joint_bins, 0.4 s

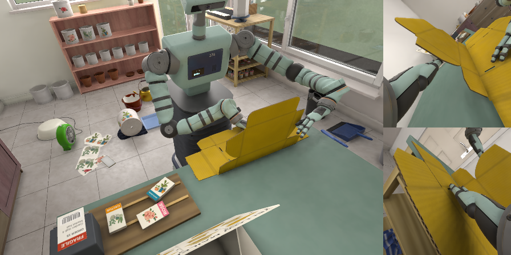R joints 40 14 -60 110 15 -92 83, 437 75 742, 26 10 -96, 89 36 27, 27, tips 47 87 63, 23 122 77, 4 132 80. L joints 57 46 -23 73 122 -81 -32, 622 189 866, 11 -29 -95, -30 90 -31, 24, tips 44 -88 62, 23 -121 81, 4 -129 86. Torso joints 173. Base. Camera 1092 -465 1467, -75 28 -60, 41 91 -9

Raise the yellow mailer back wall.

128 128 128 128 128 128 128 39 128 128 128 128 127 130 128 125 131 120 153 119 174 156 92 144 76 130 128 127 128 128 128 128 128 128 128 128 128 128
